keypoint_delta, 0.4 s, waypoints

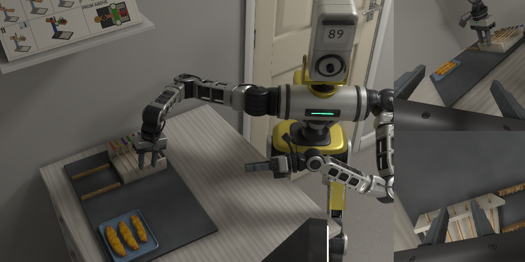R -225 1178 1276, -19 98 -10, -87 -21 -45, 37. L 124 1092 1154, -99 12 0, 7 64 77, 110. Base. Camera 1258, -3 63 78, 100 4 0

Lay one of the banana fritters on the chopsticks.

R506477443494498497512504506 L500500500 B500500500
